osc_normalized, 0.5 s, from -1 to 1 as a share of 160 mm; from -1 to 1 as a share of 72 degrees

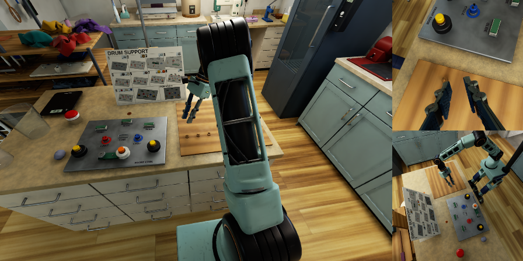R 547 80 95, -24 41 -88, 86 50 0, 28. Base. Camera -2 123 612, 66 -10 -74, -15 -99 0

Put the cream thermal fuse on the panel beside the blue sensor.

[0.088, -0.731, 0.010, -0.001, -0.001, -0.159, 0.60, 0.000, 0.000, 0.000]
